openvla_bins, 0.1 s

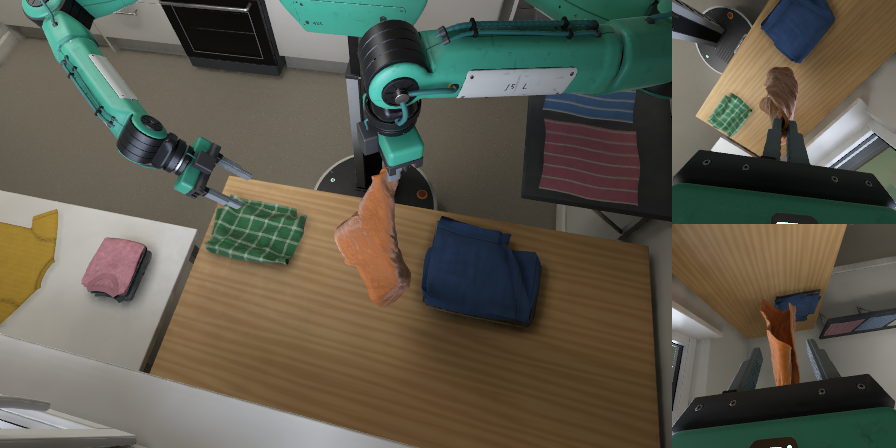R -202 -73 903, 77 41 49, 22 -89 40, 60. L 85 -84 659, 11 44 89, 28 85 -45, 8. Base. Camera 1984, -9 -43 -90

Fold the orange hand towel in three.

133 134 135 127 130 124 133 128 128 128 128 128 128 21 128 128 128
